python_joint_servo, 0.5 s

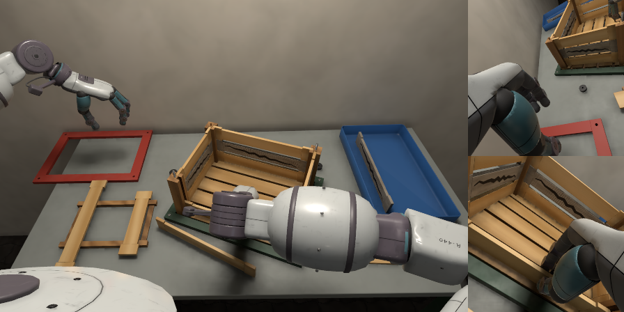R joints 129 38 -99 134 49 -87 97, 611 -12 57, 3 0 -100, 100 3 3, 3, tips 21 45 153, 29 68 154, 6 67 154. L joints -20 105 61 94 121 -64 -38, 724 466 202, 0 0 -100, -64 77 0, 60, tips 22 -18 154, 30 -98 155, 6 -98 155. Torso joints 285. Base. Camera 191 -175 764, 65 28 -71, 36 -93 -3
right.servo_j([2.254, 0.660, -1.721, 2.331, 0.849, -1.525, 1.695])
right.gripper.move(0.003)
right.move_thumb(0.021, 0.045, 0.153)
right.move_index(0.029, 0.068, 0.154)
right.move_middle(0.006, 0.067, 0.154)
left.servo_j([-0.343, 1.837, 1.072, 1.637, 2.106, -1.114, -0.656])
left.gripper.move(0.060)
left.move_thumb(0.022, -0.018, 0.154)
left.move_index(0.030, -0.098, 0.155)
left.move_middle(0.006, -0.098, 0.155)
torso.move(0.285)
base.move(0.000, 0.000, 0.000)

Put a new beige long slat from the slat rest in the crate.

right.servo_j([2.251, 0.661, -1.722, 2.331, 0.846, -1.524, 1.695])
right.gripper.move(0.005)
right.move_thumb(0.021, 0.043, 0.153)
right.move_index(0.029, 0.069, 0.154)
right.move_middle(0.006, 0.068, 0.155)
